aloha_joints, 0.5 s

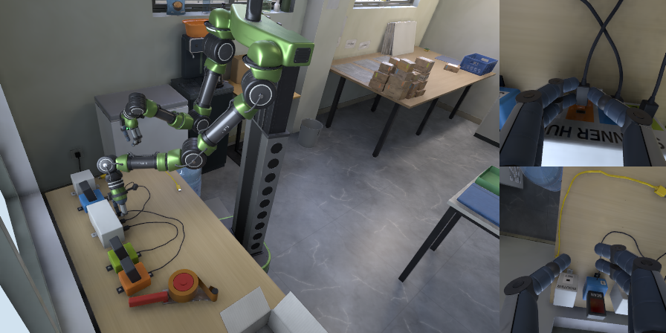R joints -14 9 115 -40 -106 -125, 510 -181 1022, -1 0 -100, -53 85 0, 31, tips 0 -24 145, 12 23 146, -12 23 146. L joints -17 31 54 -31 -104 -61, 605 112 851, 0 -6 -100, -26 96 -6, 10, tips 0 14 144, 12 -13 147, -12 -14 146. Torso joints 707. Base. Camera 600 1173 1906, -39 -70 -60, -91 40 13
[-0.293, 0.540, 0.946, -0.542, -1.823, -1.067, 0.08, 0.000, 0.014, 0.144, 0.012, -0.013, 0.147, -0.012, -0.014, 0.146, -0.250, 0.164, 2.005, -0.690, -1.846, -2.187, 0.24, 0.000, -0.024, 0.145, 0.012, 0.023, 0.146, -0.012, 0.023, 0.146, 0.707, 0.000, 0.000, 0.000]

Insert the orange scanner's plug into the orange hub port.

[-0.281, 0.581, 0.878, -0.544, -1.789, -1.065, 0.00, 0.000, -0.012, 0.130, 0.012, 0.012, 0.135, -0.012, 0.009, 0.134, -0.250, 0.165, 2.003, -0.690, -1.846, -2.186, 0.24, 0.000, -0.025, 0.145, 0.012, 0.023, 0.146, -0.012, 0.024, 0.147, 0.707, 0.000, 0.000, 0.000]
